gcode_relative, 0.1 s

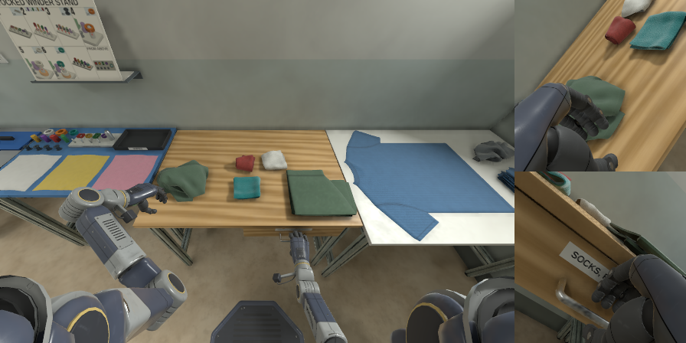R 423 -157 43, 58 0 -82, 82 -1 58, 27, tips 15 26 124, 21 67 125, 4 67 125, -12 68 122, -28 71 109. L 460 366 294, 8 -4 -100, -90 42 -9, 30, tips 14 -25 124, 21 -69 125, 4 -69 125, -13 -70 122, -28 -72 109. Base. Head 0 49. Camera 111 1 887, 66 0 -75, 0 -100 0

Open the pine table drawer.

T1 G91 G1 X1.7 Y0.2 Z-3.0 A0.0 B0.0 C0.0 S26.6
T2 G91 G1 X0.0 Y0.0 Z0.0 A0.0 B0.0 C0.0 S29.8
